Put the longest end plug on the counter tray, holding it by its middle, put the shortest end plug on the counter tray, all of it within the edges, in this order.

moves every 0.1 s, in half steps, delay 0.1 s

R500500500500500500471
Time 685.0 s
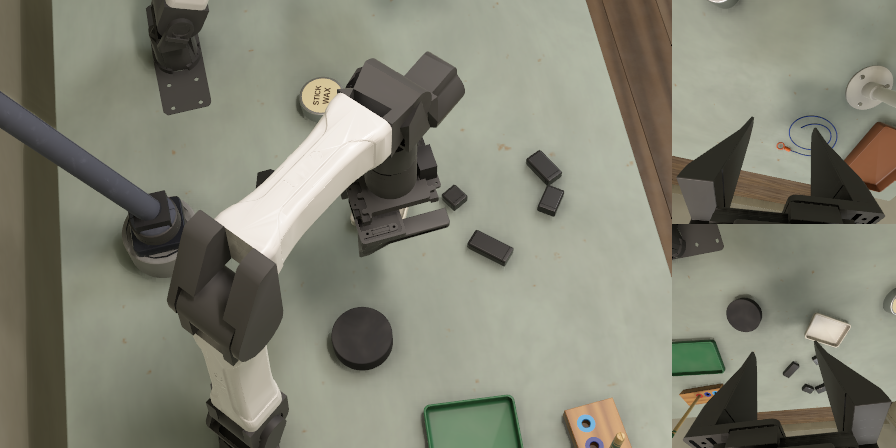C563 R486794395499600502473498596075 L504805503499600499476501597075

R525510510503516496500
R565526523505540493500
R609548531505566491500
R651574535503590490500
R678594539501604490500
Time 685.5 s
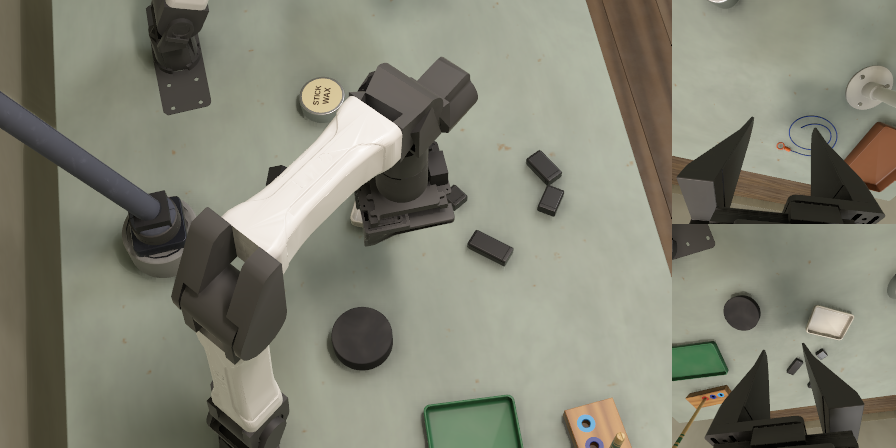C563 R493797396499600502490498599046 L504805503499600499476501597075

R690604543501610490500
R686606542502606488500
R672608538501594490500
R645600532501574492500
R609586527501554494500
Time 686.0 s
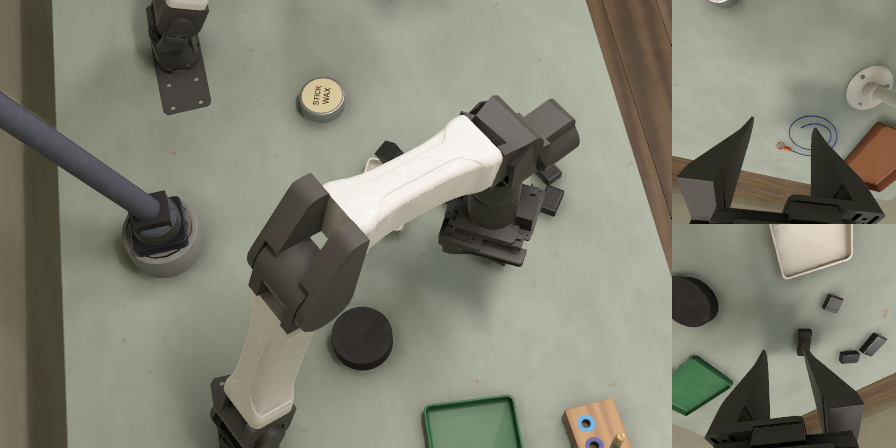C563 R520815401500600500541500591046 L504805503499600499476501597075

R572570518499534496500
R537556509498520500500
R518540504496512501500
R510530501
R508524501
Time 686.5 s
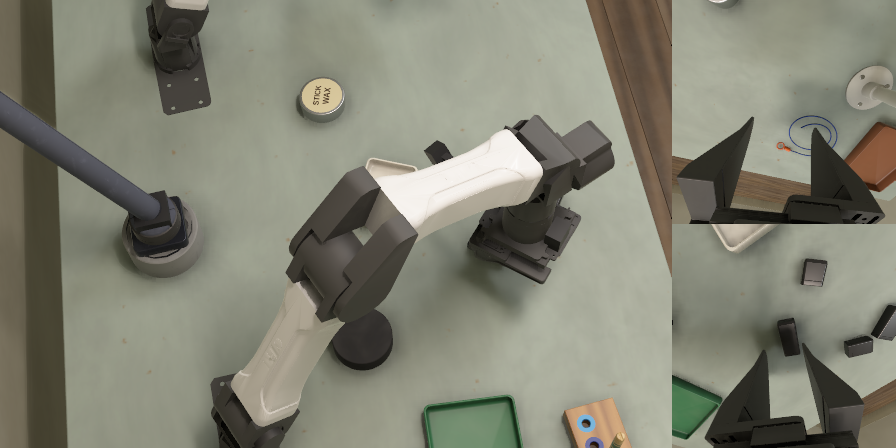C563 R527824402499600499553502585046 L504805503499600499476501597075

hold
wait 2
R506518501
R507536511498500498500
R505552521501498496500
R503562519498498498500
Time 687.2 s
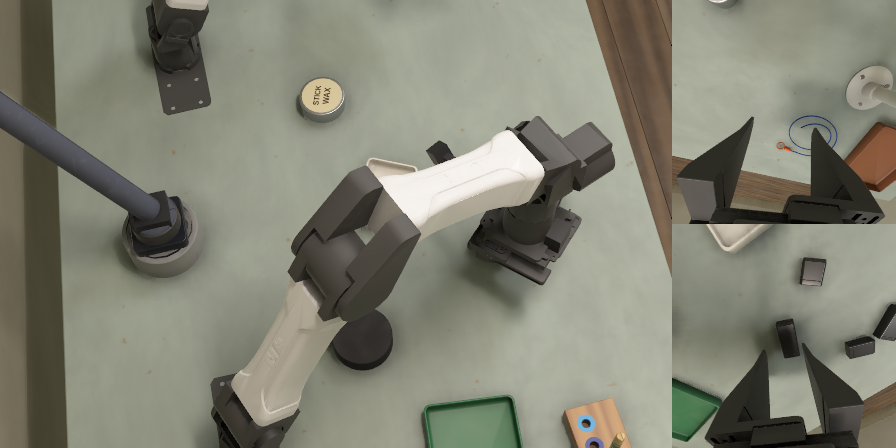C563 R527824403499600499554501584046 L504805503499600499476501597075

R496566512
R491558507495500503500
R492546501
hold
hold
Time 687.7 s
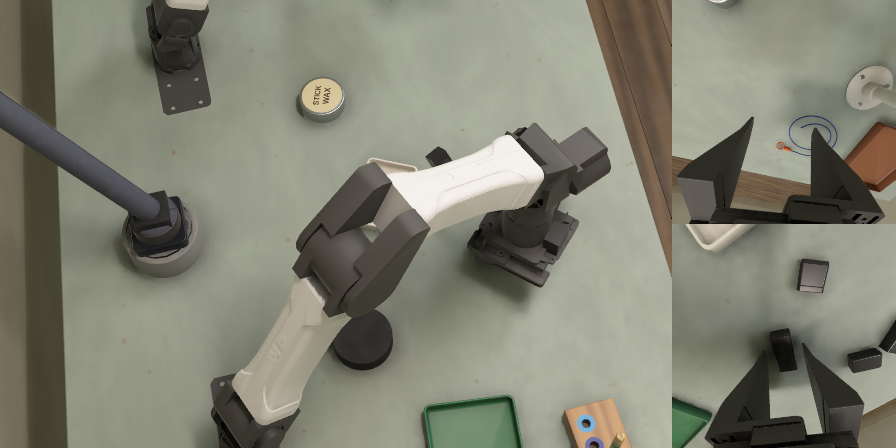C563 R527831404500600499553501585046 L504805503499600499476501597075

hold
hold
R496520497496500501460
R496520497496500501460
R494520497495500503469
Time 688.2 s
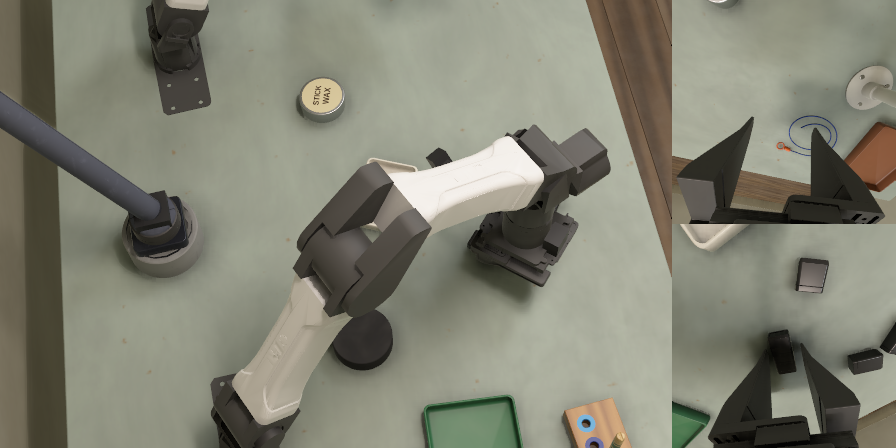C563 R528831405500600499553501585024 L504805503499600499476501597075

hold
R494514497496500501500
R498478502498502500500
R495436505500500498500
R476394511501490496500
R453362522501478496500
R413364546503472492500
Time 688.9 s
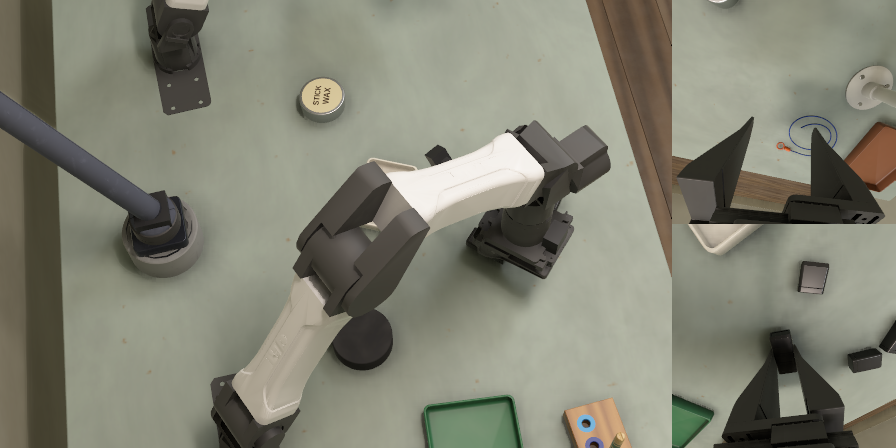C563 R526826405499600498552502586024 L504805503499600499476501597075

R369390569505468493500
R340438587507466491500
R334492592507468493500
R350548564498474502500
R388580537493484505500
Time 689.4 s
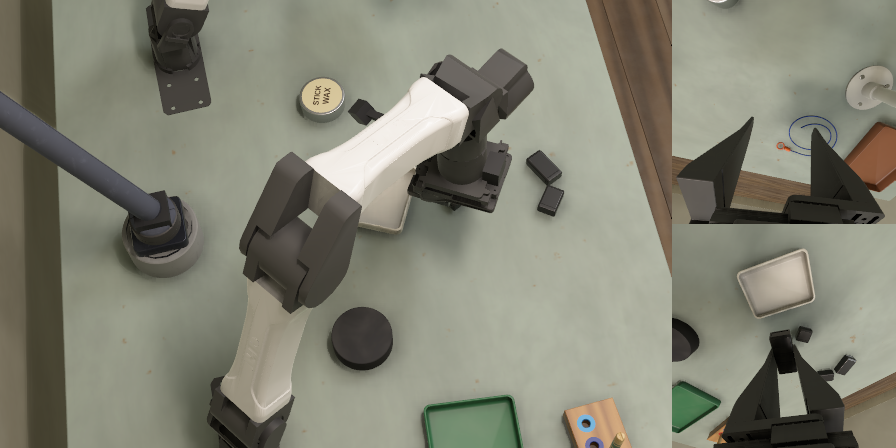C563 R502815418503600501531498595024 L504805503499600499476501597075

R433576517494492503500
R465560503496500501500
R486542500
R494530501498502500500
hold
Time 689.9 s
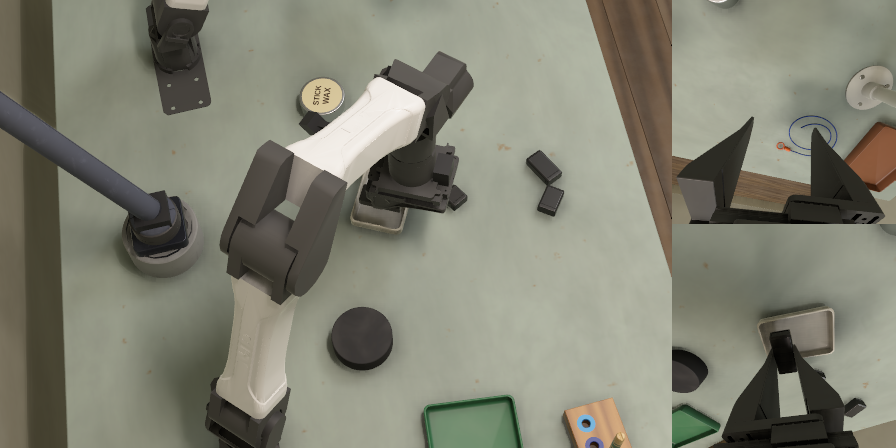C563 R493824419500600498527502596024 L504805503499600499476501597075

hold
R498514500498502500500
R498514500
R498516500
R497532504498502500500
R499550508498500500500
R497558506
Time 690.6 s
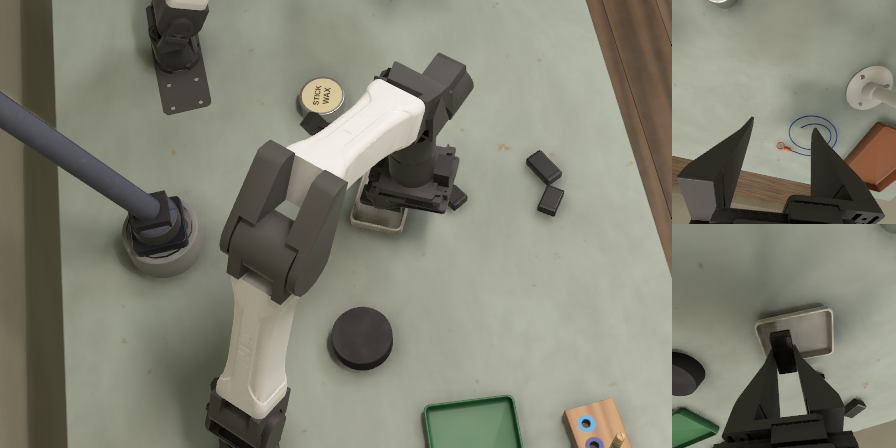C563 R493825420501600499528501596024 L504805503499600499476501597075

R494560501
R494552497496500501500
R494538497
hold
hold
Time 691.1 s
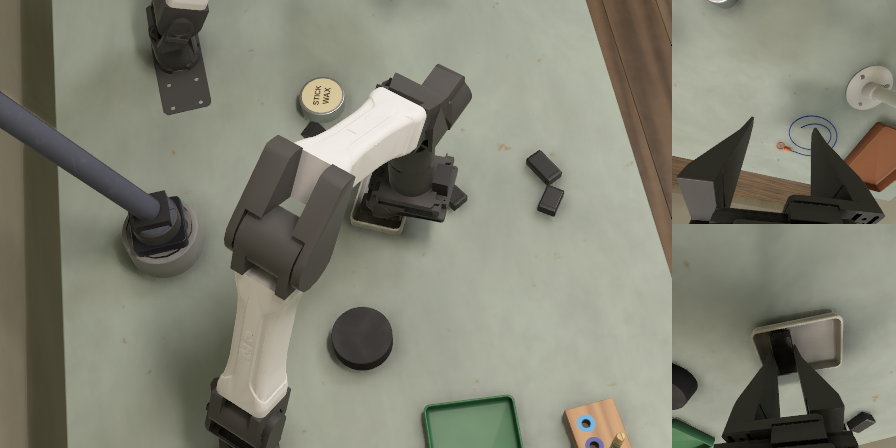C563 R493830420500600498527502596024 L504805503499600499476501597075

R498524500498500500513
hold
hold
hold
R498498498
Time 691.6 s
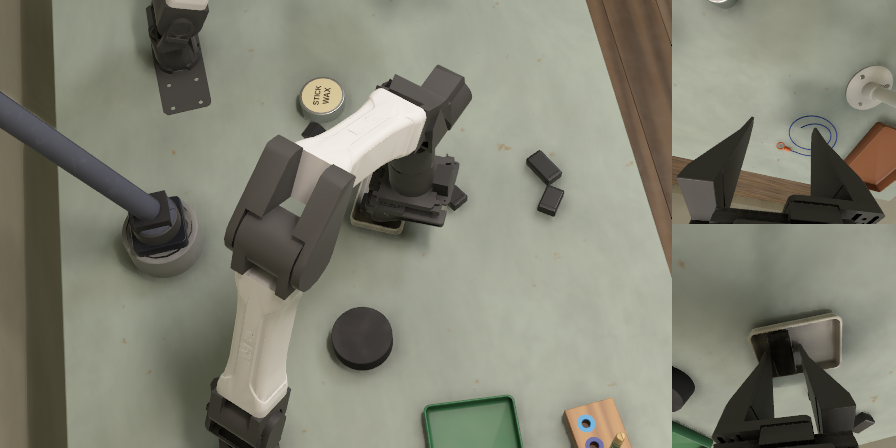C563 R493831420501600499527501596037 L504805503499600499476501597075

R500462500498500500500
R500432500498486500500
R500412498495460503500
R519400495495428505500
R543402480493394509500
R569426467488370512500
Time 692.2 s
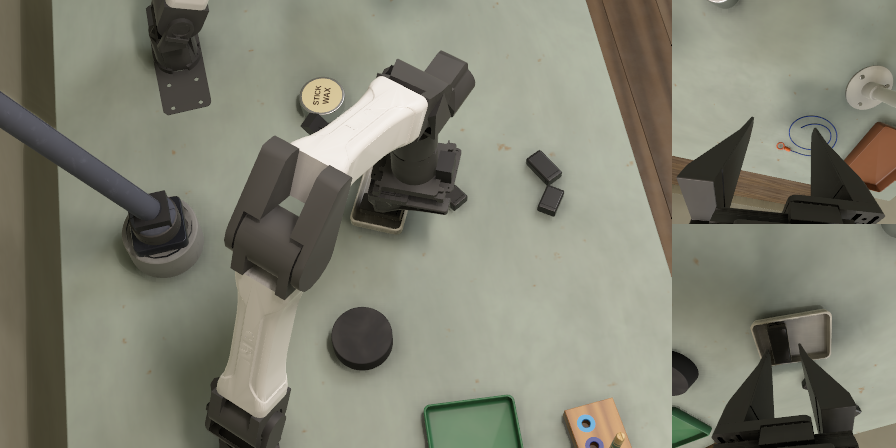C563 R495821422502600500516499599037 L504805503499600499476501597075

R594466461484352514500
R614510467484356510500
R620546493490372503500
R602568504494398499500
R567580499494428503500
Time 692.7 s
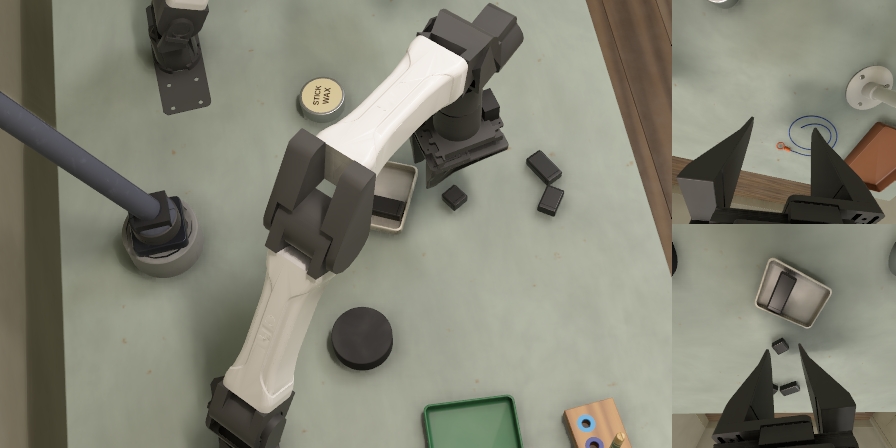C563 R512815422503600501453501588037 L504805503499600499476501597075

R536574489493454505500
R516558486493472505500
R510540489
hold
R503524490
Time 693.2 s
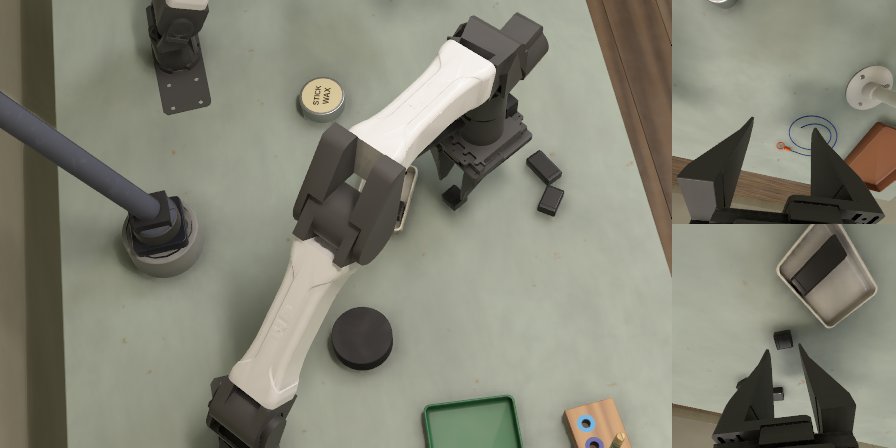C563 R517824422502600499434502575037 L504805503499600499476501597075

R503520492
R503518492496498501500
hold
hold
R502538498500504502509
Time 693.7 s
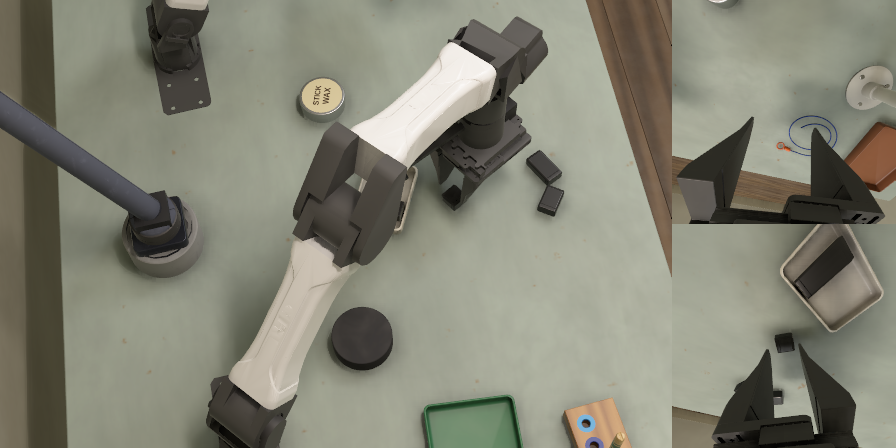C563 R517825422501600499433502574037 L504805503499600499476501597075

R500558502504506503500
R500566502501508504500
R498564500
R499548504
R501536504502506502500
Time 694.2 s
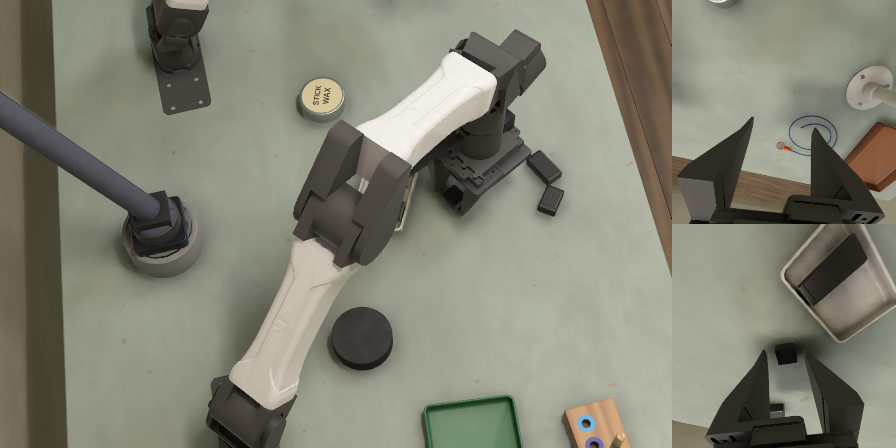C563 R517831421501600498434502575046 L504805503499600499476501597075

hold
hold
hold
hold
R496522497499504506460
R496522497499504506460
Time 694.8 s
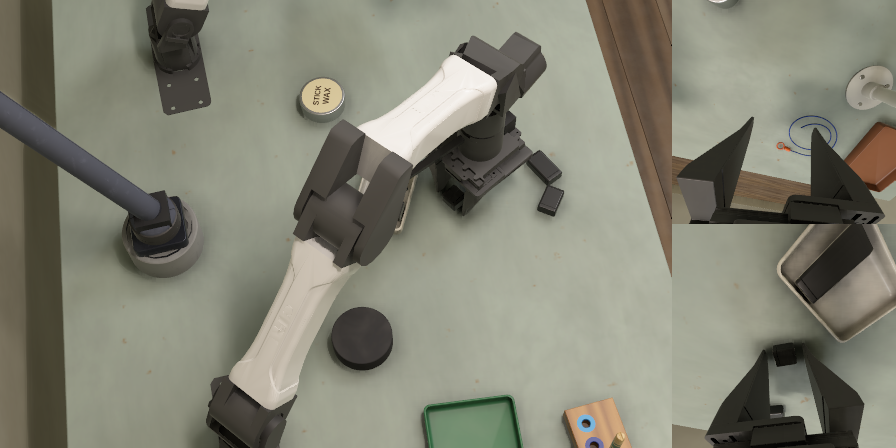C563 R517832422501600499434501575037 L504805503499600499476501597075

R496522497497504506463
hold
R496514497497502504500
R494480503502496502500
R487438508504488501500
R468394512504464501500
R447360521506440499500
R407374542511412495500
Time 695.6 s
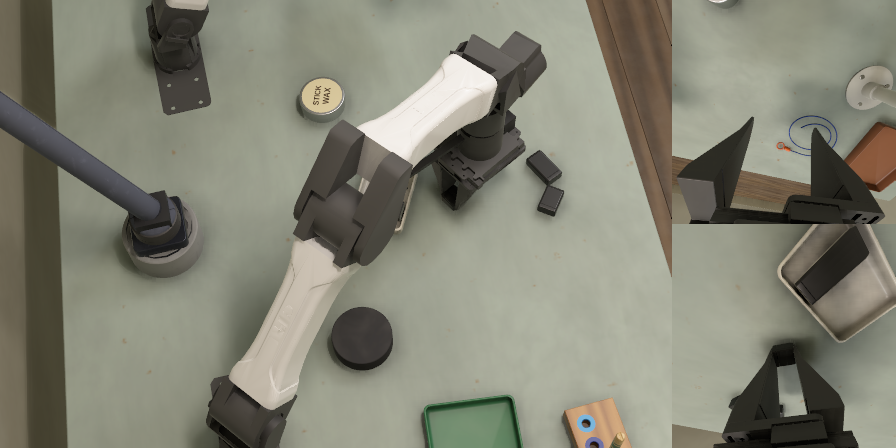C563 R516829422500600499432501573024 L504805503499600499476501597075

R371412557511394495500
R370466546506400497500
R391520525500420502500
R431548502
R471552492495470503500
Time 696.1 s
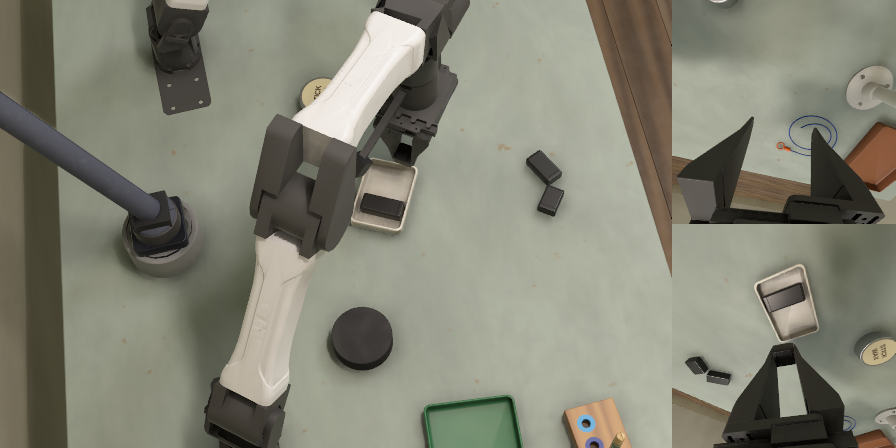C563 R497818430502600503406501533024 L504805503499600499476501597075

R497544494498486502500
R504536501500492500500
R504528503500494500500
hold
hold
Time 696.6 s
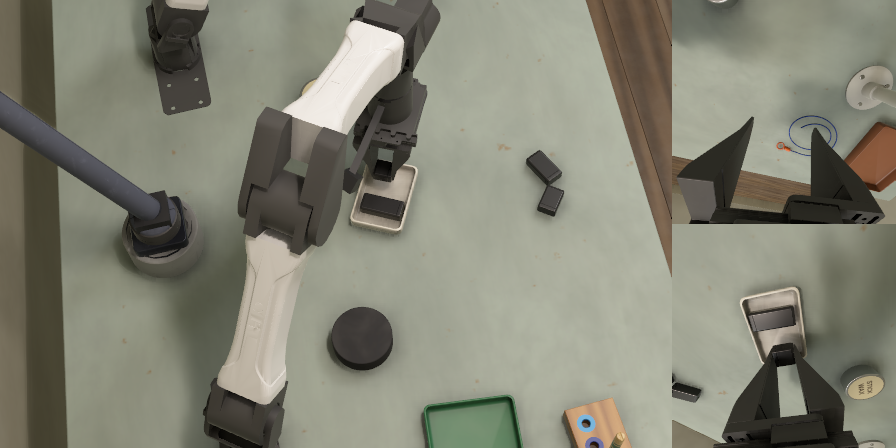C563 R495825428500600500403500525024 L504805503499600499476501597075

R500518498498498502500
R503520496
R512538498498500500500
R521556497499500496500
R521564493496500497500
R518566488494500497500
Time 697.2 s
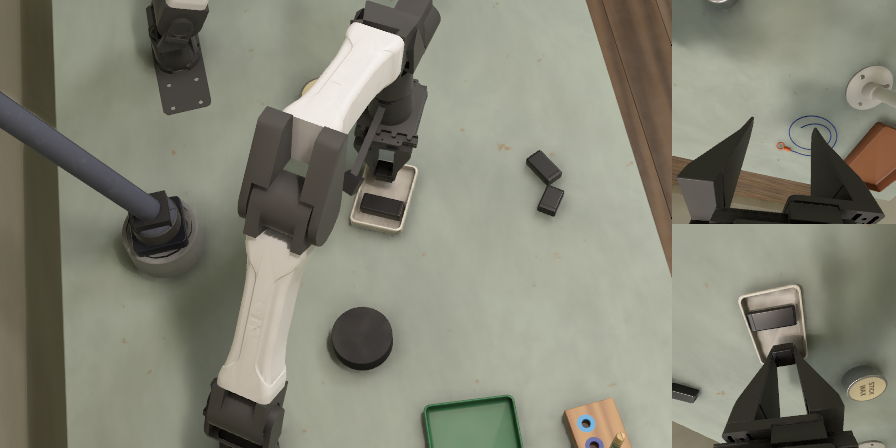C563 R495826429500600501403500525024 L504805503499600499476501597075

R514556488
R510542489494500499500
hold
hold
R507530491496498499514
hold
